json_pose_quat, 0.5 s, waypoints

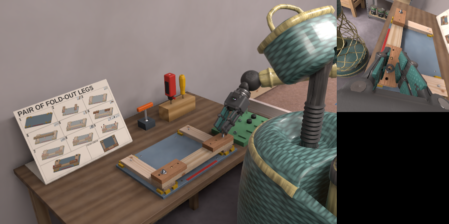R 585 -173 123, -16 78 -61, 98 20 0, 22. Camera -418 644 862, 77 -44 -46, -52 -85 -5
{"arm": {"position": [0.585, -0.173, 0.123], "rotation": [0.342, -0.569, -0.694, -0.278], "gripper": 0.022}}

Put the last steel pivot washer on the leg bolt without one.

{"arm": {"position": [0.586, -0.174, 0.110], "rotation": [0.328, -0.575, -0.700, -0.266], "gripper": 0.014}}
